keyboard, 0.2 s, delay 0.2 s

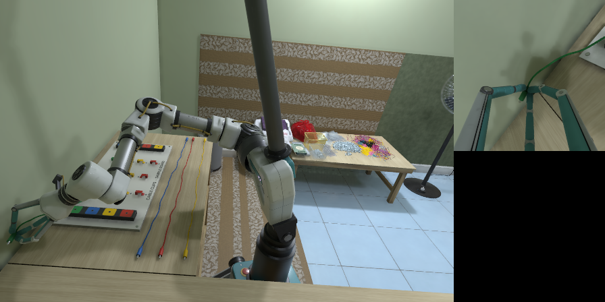R -539 638 562, -76 65 -10, 65 76 4, 3, tips 0 -14 198, 2 0 199, -6 4 199. Base. Camera 732, 4 49 87, 100 -8 0

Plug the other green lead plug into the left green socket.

> d10 r22 w26 i13 q2 l4 z2
